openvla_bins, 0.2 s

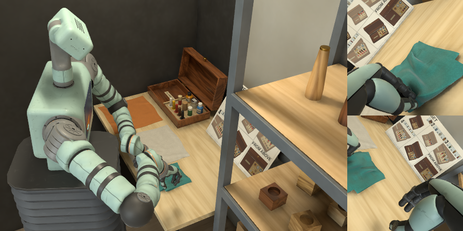R -16 257 1477, -1 81 59, 79 -36 50, 26, tips 13 20 104, 18 59 105, 3 59 105. L -78 241 1695, 0 81 59, -92 22 -32, 0, tips 13 -29 105, 18 -40 105, 7 -40 105. Base. Camera 1218, 0 -81 -59

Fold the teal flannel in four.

128 128 128 128 128 128 82 128 128 128 128 128 128 128 128 128 128 128 128 128 128 128 0 126 148 137 130 111 135 128 116 131 128 128 128
